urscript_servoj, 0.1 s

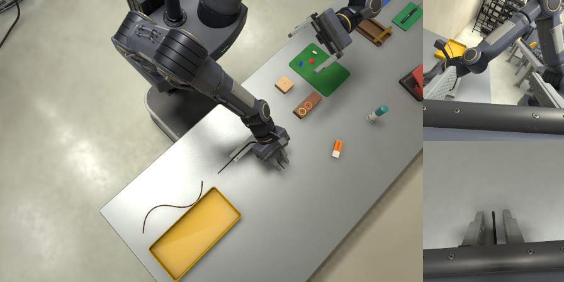R joints -10 52 0 100 57 -27 120, 624 -116 870, 70 -2 -72, -2 -100 0, 27. L joints 8 32 -3 96 62 89 72, 457 84 1114, -10 -99 -7, -93 7 37, 110. Torso joints 517. Camera 621 -423 1814, -22 20 -96, 69 72 -1
servoj([-0.1662, 0.8992, 0.0079, 1.7478, 0.9910, -0.4720, 2.0922]) # right
rq_move(192) # right
servoj([0.1382, 0.5548, -0.0572, 1.6815, 1.0904, 1.5449, 1.2607]) # left
rq_move(0) # left
set_torso([0.517])

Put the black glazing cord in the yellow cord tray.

servoj([-0.1587, 0.9108, 0.0149, 1.7460, 0.9724, -0.4797, 2.1069]) # right
